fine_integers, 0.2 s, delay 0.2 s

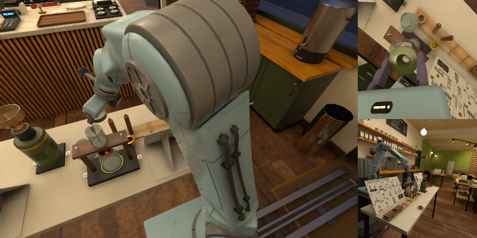R 490 233 299, 30 39 -87, 78 -63 -1, 54. Base. Camera 13 155 696, 62 -26 -74, -38 -92 0
48964,23310,29943,-25589,-12128,-6698,5387,0,0,0

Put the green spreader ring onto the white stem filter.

47628,26574,29722,-25035,-12821,-6631,4472,0,0,0
